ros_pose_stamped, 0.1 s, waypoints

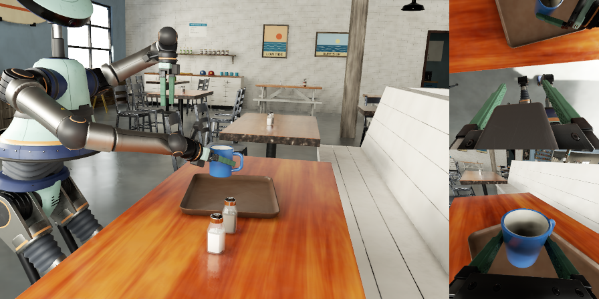R 624 10 118, 46 81 -36, 87 -49 0, 79. L 398 105 300, 0 0 -100, 0 -100 0, 80. Camera 882 -1326 439, -18 96 -20, 98 19 3
right_pose: {position: {x: 0.6236, y: 0.0100, z: 0.1182}, orientation: {x: -0.714, y: -0.415, z: -0.487, w: 0.286}}
right_gripper: {position: 0.0790}
left_pose: {position: {x: 0.3977, y: 0.1051, z: 0.2999}, orientation: {x: 1.000, y: 0.001, z: 0.000, w: 0.000}}
left_gripper: {position: 0.0800}

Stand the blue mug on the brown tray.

right_pose: {position: {x: 0.6271, y: 0.0219, z: 0.0722}, orientation: {x: -0.709, y: -0.413, z: -0.492, w: 0.289}}
right_gripper: {position: 0.0694}
left_pose: {position: {x: 0.3974, y: 0.1052, z: 0.2999}, orientation: {x: 1.000, y: 0.001, z: 0.000, w: 0.000}}
